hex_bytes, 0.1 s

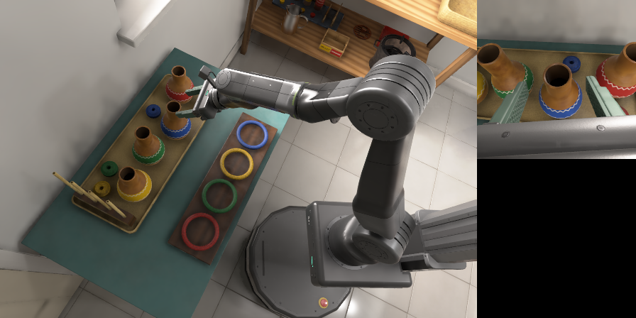R -62 779 501, -73 65 21, 28 0 96, 72. Base. Camera 991, 12 91 39, 99 -13 0

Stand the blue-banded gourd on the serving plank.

7FC7FE805800800800587800800800
